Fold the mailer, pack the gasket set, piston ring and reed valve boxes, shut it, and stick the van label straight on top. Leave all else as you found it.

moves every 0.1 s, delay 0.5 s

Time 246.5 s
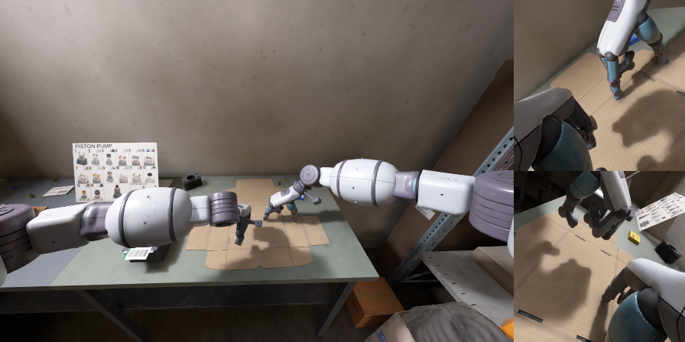C533 R517652381499600500400499507078t522489651i522621655m509554593e616559306 L478643353499600496483496402007t524474633i530448580m508446593e361575295 E500533

L479501516504514499500e481486477
Rt500502501 L497497526501519499500e494485496
L508495528500521499500e502485508
L512497523499521499500e505485513
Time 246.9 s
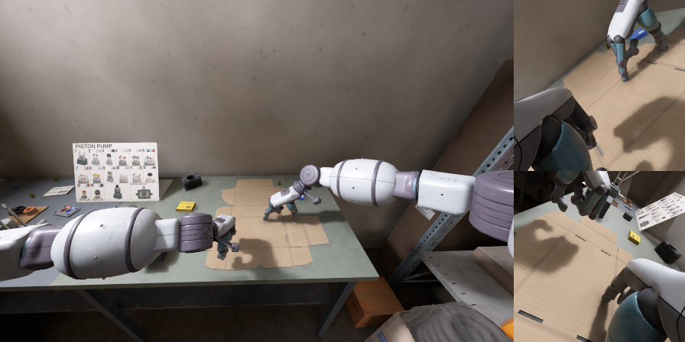C533 R517652381499600500400499507078t522489651i522621655m509554593e616559306 L462645345501600508479508403007t524474633i530448580m508446593e345573277 E500533

L515496519499521500500e507484517
L518495517499521500500e511482521
L522497515499521499500e514482524
Rt500502500 L524497513500521499500e516480526
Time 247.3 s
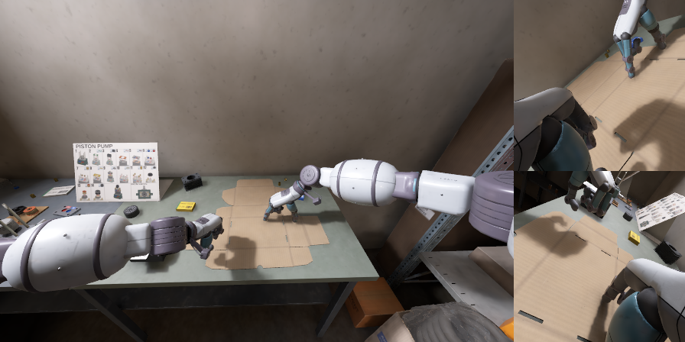C533 R517652381498600500400498507078t521489651i522620655m509554593e616559306 L455645352505599513459514410007t524474633i530448580m508446593e340567272 E500533

L527499508500521500500
L530498503500521500500
L533499497499521500500
L533502491499520500500
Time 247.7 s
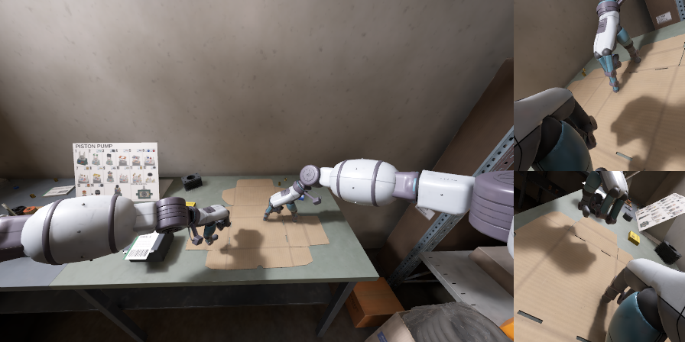C533 R517652381498600500400498507077t522490652i522620655m509554593e616559306 L461643359508599510435513425007t524474633i530448580m508446593e344561280 E500533

Rt500502500i501492502 L531504484499519499500
Rt501502500 L526505481499517499500
L523505481499515500500e512505511
Ri501493501 L520500488499514500500e511504510
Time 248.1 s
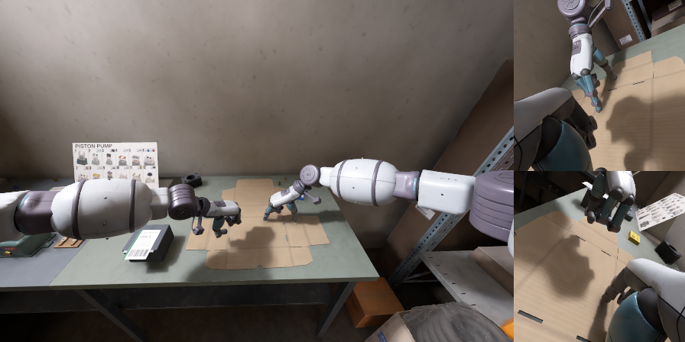C533 R517651381498600500400498507077t522489651i522621655m509554593e616559306 L472641361511599508416514447007t524474633i530448580m508446593e352553291 E500533

L519488504499513500500e515503513
Rt502502500i501494501 L512477520499513500500e514502512
L496472530499511501500
L477477535499509502500
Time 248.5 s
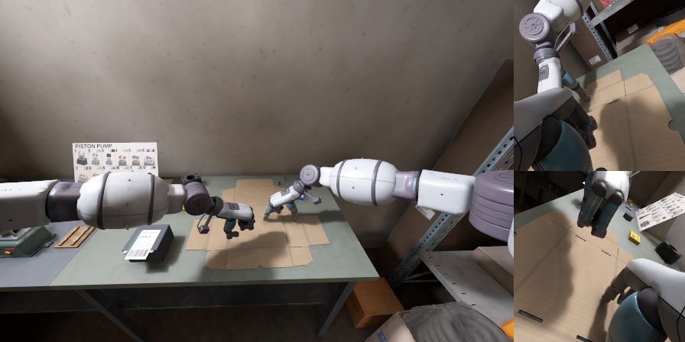C533 R517651381499600500400499507077t522490651i522621655m509554593e616559306 L484643354513599505406514470007t524474633i530448580m508446593e358554297 E500533

Rt502502501 L463492537499505504500
L457505539499502506500e500502500
Rt503501501 L456512539499501507500e502500502
L457512540500501507500e505500504
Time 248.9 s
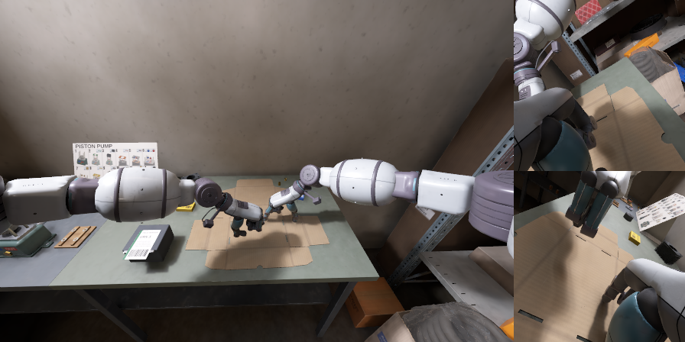C533 R517651381499600500400499506078t522490651i522621655m509554593e616559306 L490637357513599502402513487007t524474633i530448580m508446593e363555302 E500533

L457512540500501507500e507502505
Ri502493502 L456511540500501507500e509502507
Rt503501500 L456512539500501507500e511502509
L462511535500501506500e511502508
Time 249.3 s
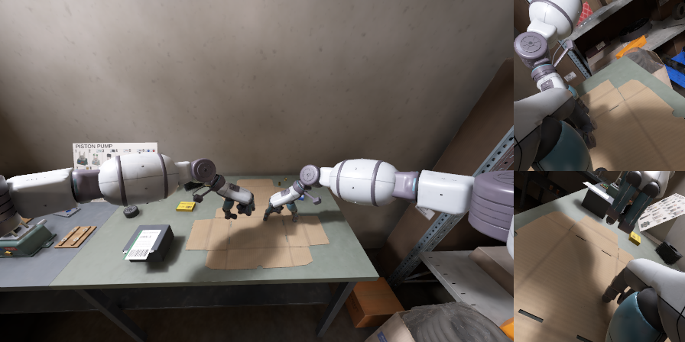C533 R517651381498600500400498506078t522489651i522621655m509554593e616559306 L475634371508600500400508494007t524474633i530448580m508446593e364556301 E500533

Ri501494501 L477507522
Ri501495501
hold
L501500501
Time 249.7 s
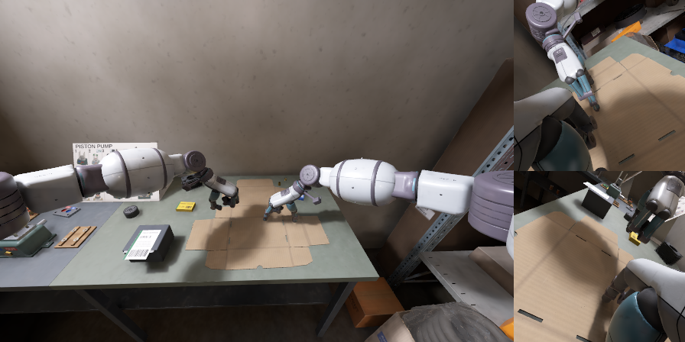C533 R517651381498600500400498506077t523490652i522620655m509554593e616559306 L457638386499600500400499495007t524474633i530448580m508446593e367558304 E500533

Ri501496501
hold
hold
L500502502
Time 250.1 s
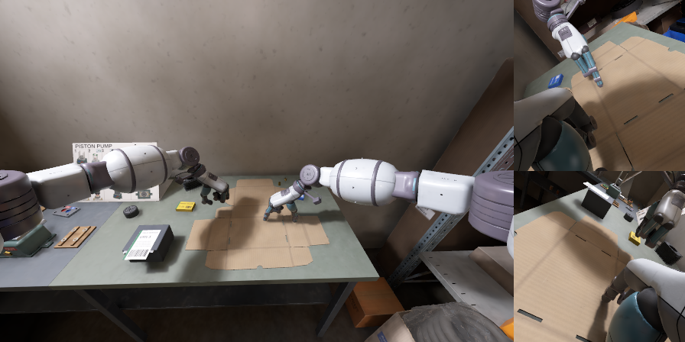C533 R517651381499600500400499506078t523490651i522621655m509554593e616559306 L449641393495600499400495496007t524474633i530448580m508446593e369558305 E500533

Ri501496501
hold
hold
Ri501497500
hold
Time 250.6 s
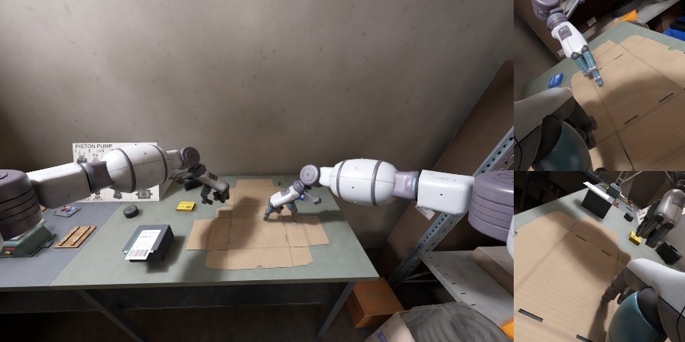C533 R517651381499600500400499506077t523490651i522621655m509554593e616559306 L449640394495600500400495496007t524474633i530448580m508446593e369558305 E500533

hold
Ri501496501
hold
Ri501494502
hold
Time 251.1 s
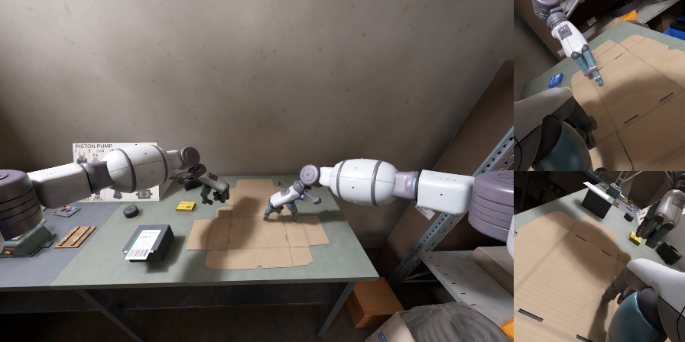C533 R517651381499600500400499506078t523490651i522622654m509554593e616559306 L449641394495600500400495496007t524474633i530448580m508446593e369558305 E500533

Ri501493502
hold
hold
hold
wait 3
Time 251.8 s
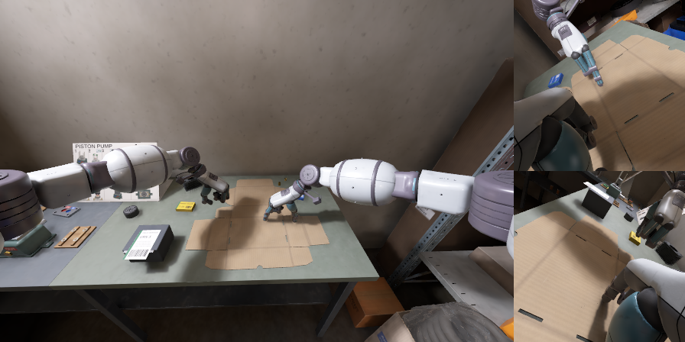C533 R517651381499600500400499506078t523490651i522621655m509554593e616559306 L449641394495600500400495496007t524474633i530448580m508446593e369558305 E500533

Ri501494501
Ri501495501
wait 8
Ri501494501
hold
hold
hold
hold
Ri501493502
Ri501492502
hold
hold
hold
hold
L499518502
L498534503
L497541502e507518502
Ri502493501 L498533503
L500525501
L500521500
L500511501
hold
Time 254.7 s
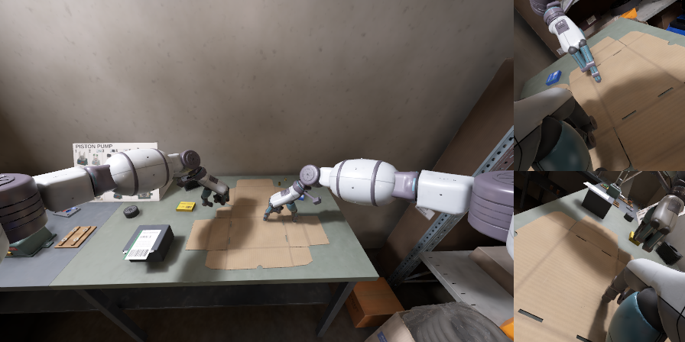C533 R517651381499600500400499506078t523489651i522621655m509554593e616559306 L448649394495600500400495496007t524474633i530448580m508446593e371564306 E500533

Ri501492502
Ri501491502
hold
hold
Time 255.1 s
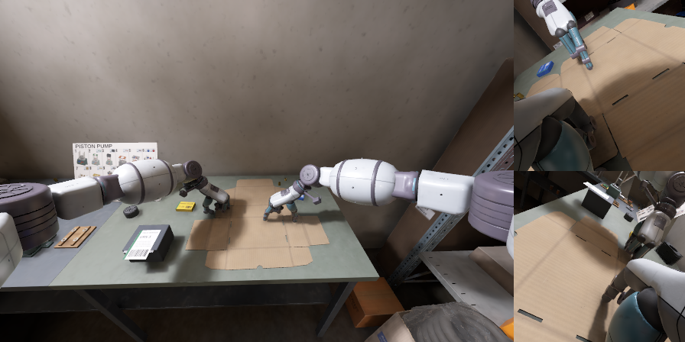C533 R517651381499600500400499506078t523489651i522621655m509554593e616559306 L448657395495600500400495496007t525474632i530448580m508446593e372567306 E500533

hold
L501503500
Ri502491502 L501501501
L504502501
L508503501
L511503501
Ri502492502 L511503501
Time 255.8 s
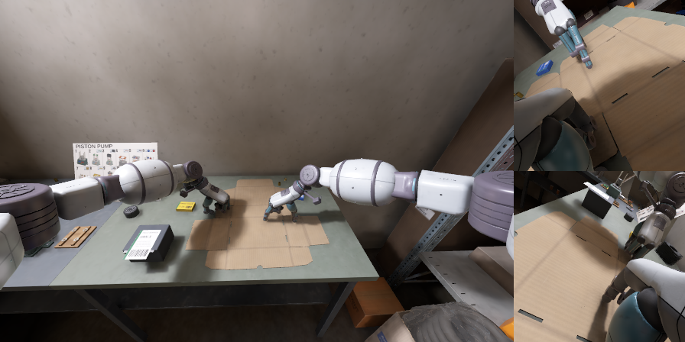C533 R517651381499600501400498506078t523489651i522621655m509554593e616559306 L448657395494600500400494496007t525474632i530448580m508446593e372567307 E500533

L508501501
L506499500e501495502
L504496500500500500500e500494502
L503494501
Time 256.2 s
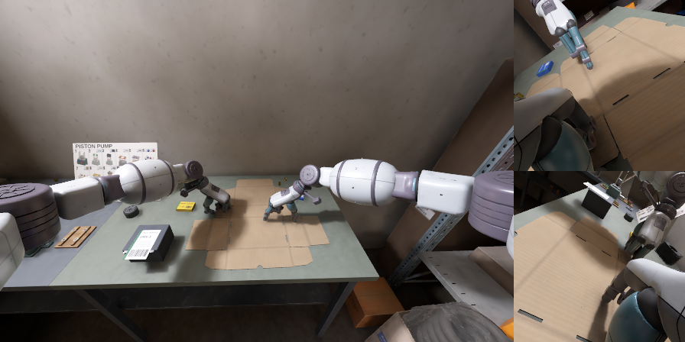C533 R517651381498600500400498506078t523489651i522620655m509554593e616559306 L450657395495600500400495496008t525475633i530448580m508446593e373567307 E500533

Ri502493501 L498495501
Ri501494501 L492499500
L492506500
L495510501
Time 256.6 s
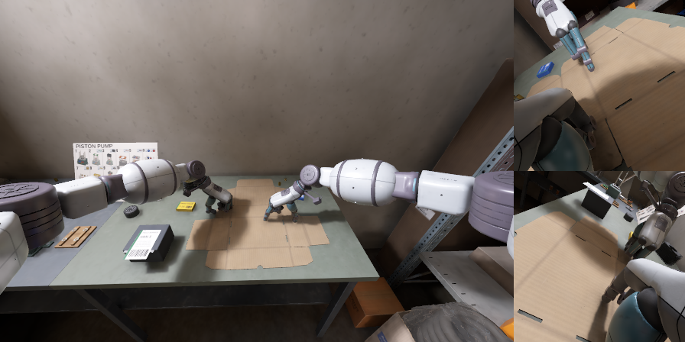C533 R517651381498600500400498506078t523489651i522620655m509554593e616559306 L451656395494600500400494496010t524477634i530448580m508446593e374566308 E500533

L501509501
L504504501
L509503501
L511503501
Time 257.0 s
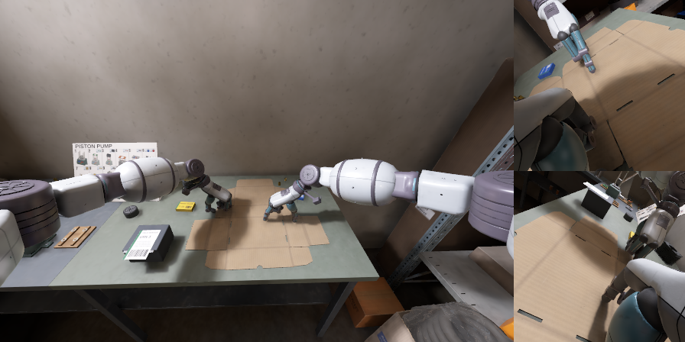C533 R517651381499600500400498506078t523490651i522621655m509554593e616559306 L449655395494600500400494496007t524475633i530448580m508446593e372566306 E500533

L508501501
Ri501492501 L505498500
L504495500e499494501
Ri501493502 L504491501e499492501
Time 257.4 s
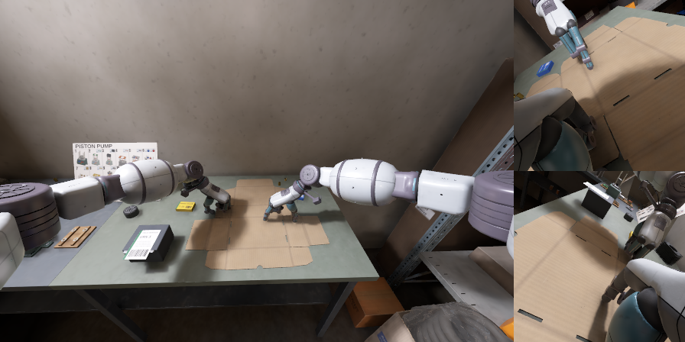C533 R517651381499600500400498506078t523490651i522621655m509554593e616559306 L449657395494600500400494496008t524475633i530448580m508446593e373567307 E500533

Ri501492502 L506487501e499491501
L507484501e500491501
L511481501e501490502
L514480501e502489503
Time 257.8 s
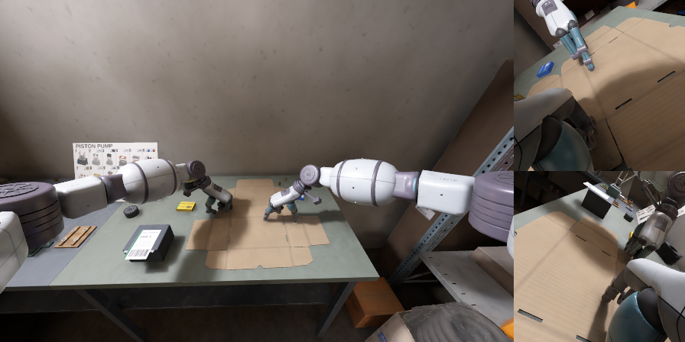C533 R517651381498600500400498506078t523489651i522620655m509554593e616559306 L451656395494600500400494496009t524477634i530448580m508446593e374566307 E500533

L519482501e505490505
Ri501493501 L523484501
L527489501
Ri502494501 L529495501
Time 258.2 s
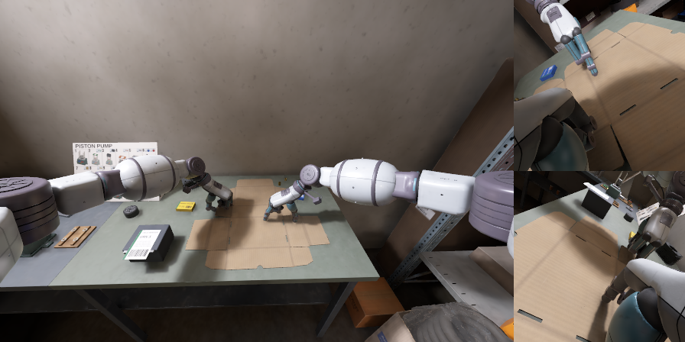C533 R517651381498600500400498506078t523489651i522620655m509554593e616559306 L452651395494600500400494495010t524477634i530448580m508446593e373563308 E500533

L530503501
L529511501e516504509
L527519501e516507509
L523524502e516510508
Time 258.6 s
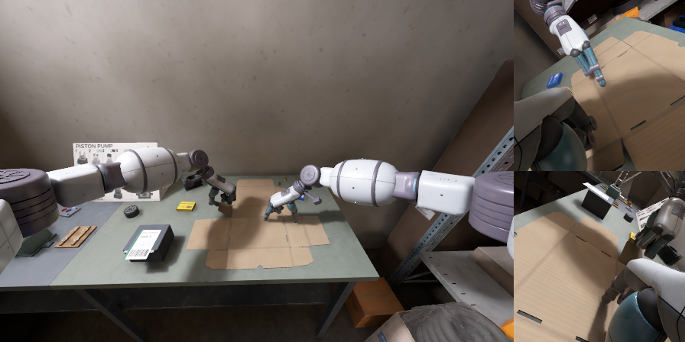C533 R518651381498600500400498506077t524489651i522619655m509554593e616560306 L458642396494600500400494495010t524477634i530448580m508446593e375559310 E500533

L521527502
Ri502492502 L520521503
L521512502
L520514501
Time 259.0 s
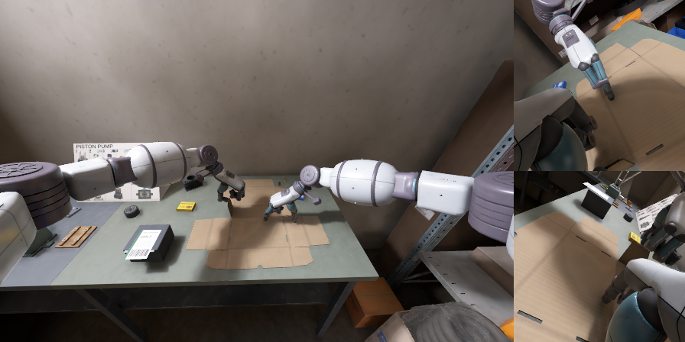C533 R517652382498600501400498506077t523490651i522620655m509554593e616560307 L469639396494600501400494495005t524472630i530448580m508446593e381558314 E500533

L517519501
L510517502
L494498501e495495498
L477477500e479483492
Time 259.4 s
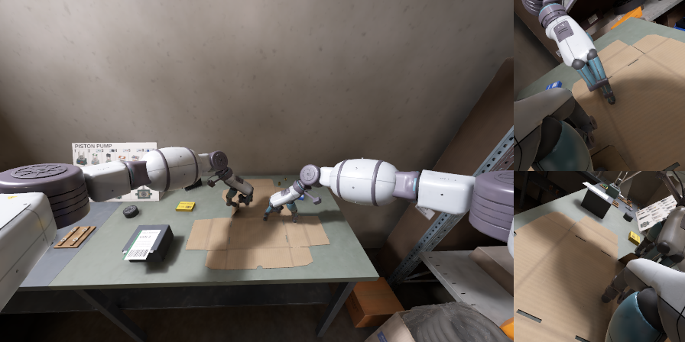C533 R517651381498600500400498506077t525489651i523619655m509554593e616559306 L477647396494600499400494496007t524475633i530448580m508446593e387562316 E500533

L461470496500498500500e466480486
L455478489500496500500e459485480
L457482477500492500500e451482472
Ri501494501 L465481467500488500500e448477467
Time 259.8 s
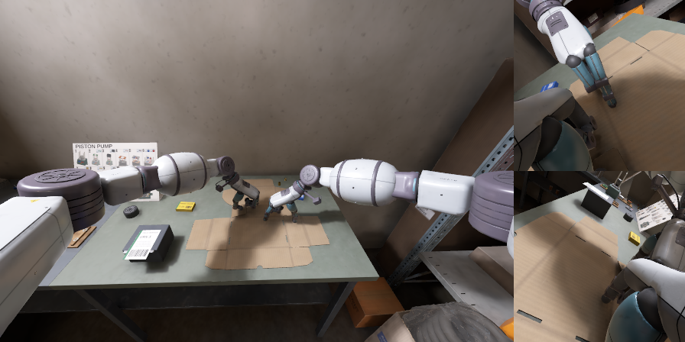C533 R517651381498600500400498506077t525489651i523619655m509554593e616559306 L483653396494600500400494496007t524475633i530448580m508446593e390565317 E500533

L480485460499484500500e455476469
Ri500494501 L494491461499481500500e467478475
L509498467499480500500e480479484
L518503472499479500500e492480493
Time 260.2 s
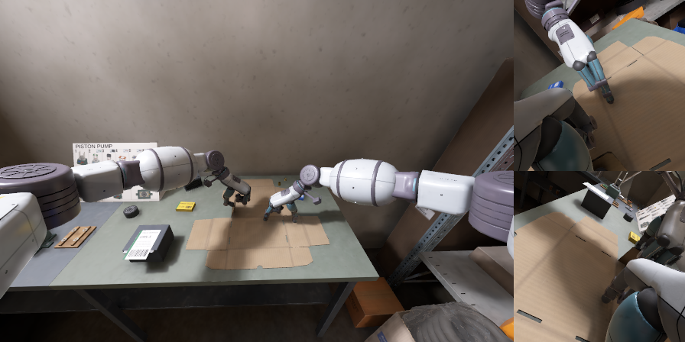C533 R517651381498600500400498506077t524489651i522619655m509554593e616559306 L468642393494600500400494492007t524475633i530448580m508446593e374557310 E500533

L524508472499479500500e499483499
L524506473500479500500
Ri501494501 L524508472500479500500
L524507472500479500500
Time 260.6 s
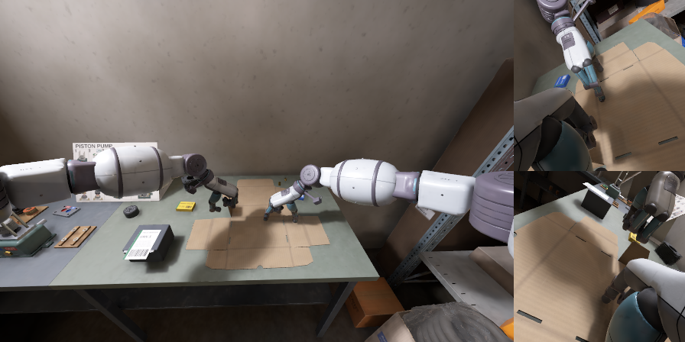C533 R517651381498600500400498506077t524489651i522619655m509554593e616559306 L461636378494600499405494469007t524475633i530448580m508446593e360547299 E500533

L524507472500479500500
L524506473501479500500
L525507474501479500500
L528508473501479499500e515522512
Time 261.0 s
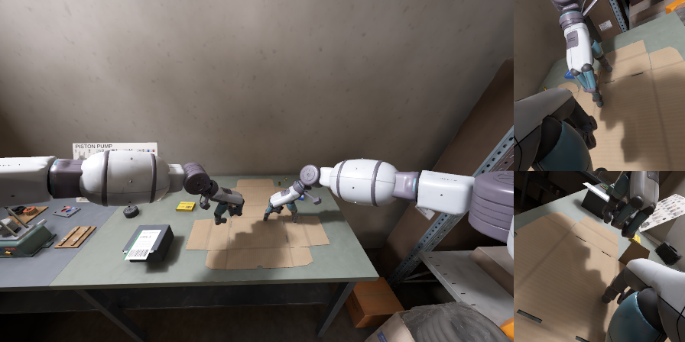C533 R517651381498600500400498506077t524489651i522619655m509554593e616559306 L470639366495600497418494444007t524475633i530448580m508446593e360542299 E500533

L530511472500479500500e523523517
L533514472500479500500e531526521
Ri501493502 L537517472500480500500e540529524
L538519472500480500500e546531525
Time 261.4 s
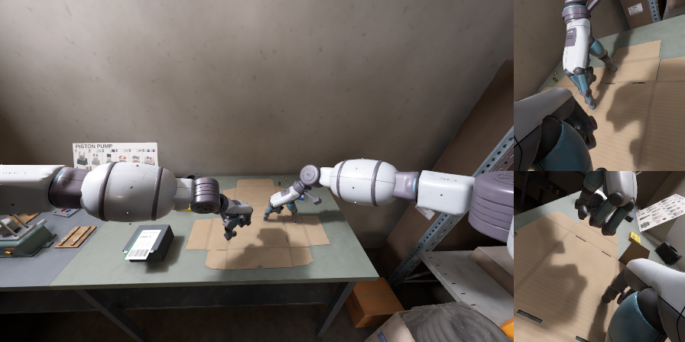C533 R517651381498600500400498506077t524489651i522620655m509554593e616559306 L480641354496600496437494422007t524475633i530448580m508446593e363549301 E500533

L533522478500483501500
L524526484500487501500
Ri501494501 L513526492500493501500
Ri501495501 L504522498
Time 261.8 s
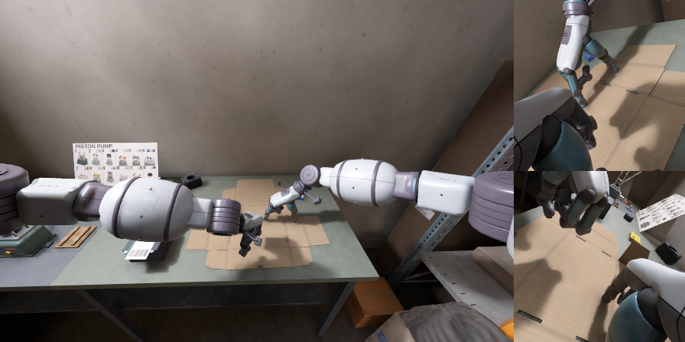C533 R517651381498600500400498506077t524489651i522620655m509554593e616559306 L492645342498600495462495408007t524475633i530448580m508446593e374559309 E500533

Ri501496501 L500513501
hold
Ri501497500
Ri501498500
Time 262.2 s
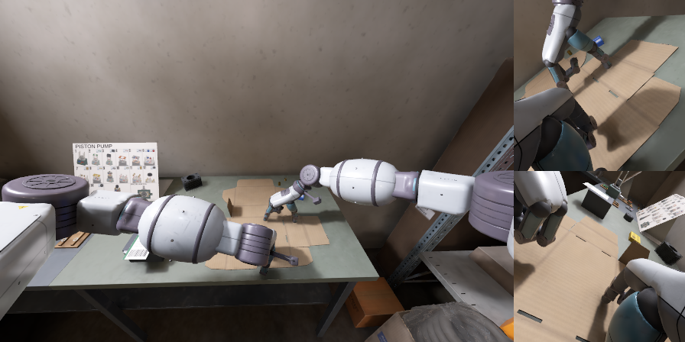C533 R517651381498600500400498506077t524490651i522619656m509554593e616559306 L504654333499600494483494402007t524475633i530448580m508446593e387570315 E500533

hold
hold
hold
hold
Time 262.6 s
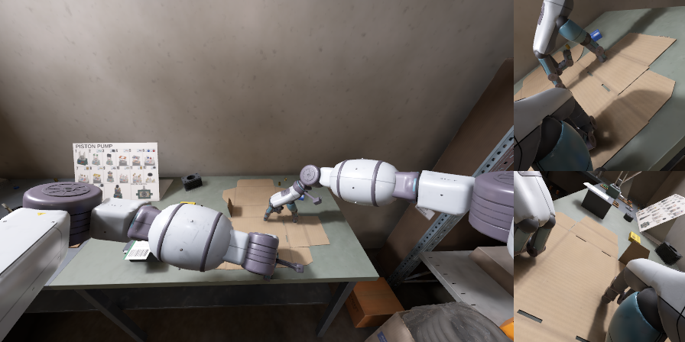C533 R517651381498600500400498506077t524490651i522619656m509554593e616559306 L505657333499600494484494402007t524474632i530448580m508446593e388572315 E500533

hold
Ri501497501
hold
Ri501496501
hold
hold
Ri501497501
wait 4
Ri502498500
hold
Ri501499500
hold
Ri501498501
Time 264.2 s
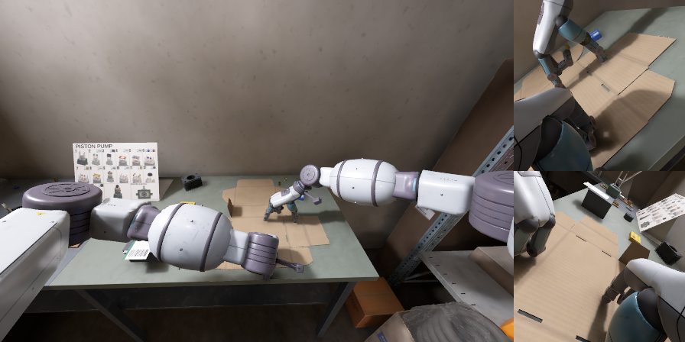C533 R517651381498600500400498506077t524490651i522620655m509554593e616559306 L504657333499600494483494402007t524474632i530448580m508446593e388572315 E500533

Ri501497501
hold
Ri501497501
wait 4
Ri501498500 L503503504e504497503
L506502507
Ri501499500 L505502510501501500500
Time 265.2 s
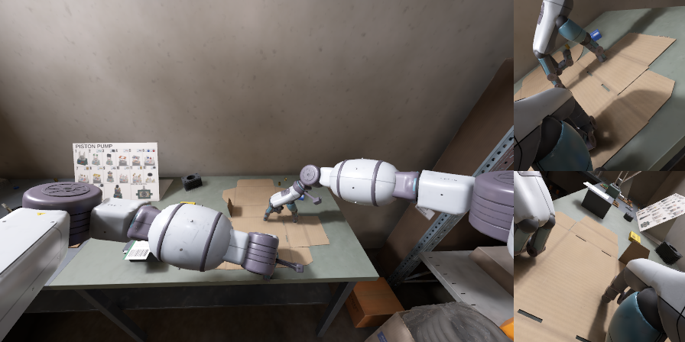C533 R517651381498600500400498506077t524490651i522620655m509554593e616559306 L504657333499600494483494402007t524474632i530448580m508446593e388572315 E500533

L502502510
Ri501498501 L500501509
L500499508
Ri501497501 L500497507
L501495505
L501496499
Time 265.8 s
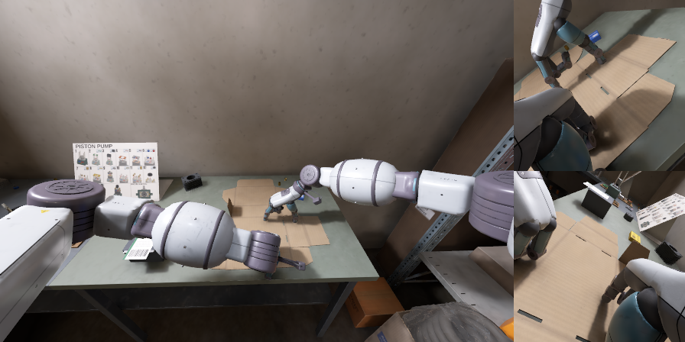C533 R517651381499600500400499506077t524490651i522620655m509554593e616559306 L506657335499600495483494402009t524476633i530448580m508446593e389571316 E500533

Ri501498500 L501498493
L501505493e502502500
L500511497e503503500
L500509502
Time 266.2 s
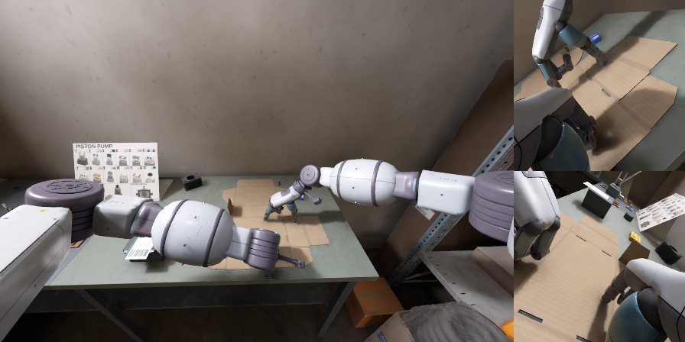C533 R517651381499600500400499506077t524490651i522620655m509554593e616559306 L506656336499600495483495402011t525478635i530448580m508446593e389571316 E500533

Ri501497501 L499505505
Ri501496501 L499503509
L499502511
Ri501495501 L499500509
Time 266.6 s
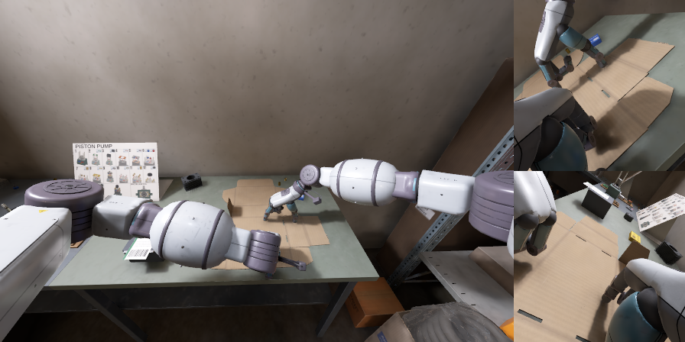C533 R517651381499600500400499506077t524490651i522621655m509554593e616559306 L506656333499600495483495402007t524475633i530448580m508446593e390571316 E500533

L499497507
L500494506
Ri502494502 L500491505
L500486506
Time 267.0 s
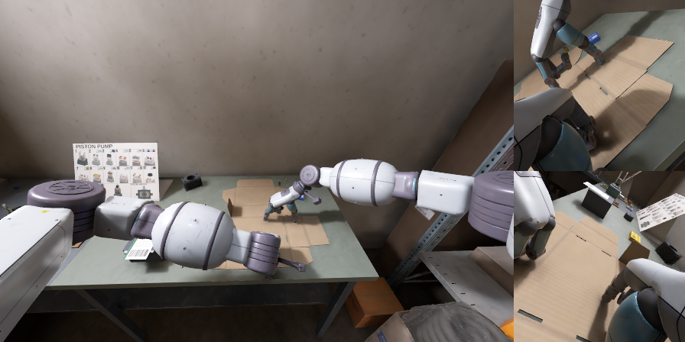C533 R517652381499600500400499506077t524490651i522620655m509554593e616559306 L506657335499600495483495402008t525475633i530448580m508446593e390571316 E500533

Ri502493502 L500484508e499486503
Ri502494501 L500488507
hold
Ri502495501
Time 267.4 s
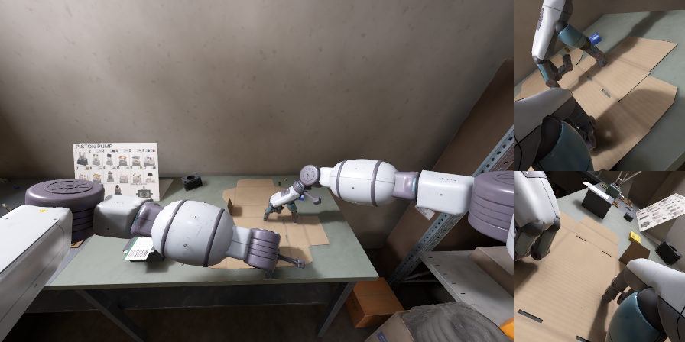C533 R517652381498600500400498506077t524490651i522620655m509554593e616559306 L506655336499600495483495402010t525477635i530448580m508446593e389570316 E500533

L500499504
hold
Ri501495501
hold
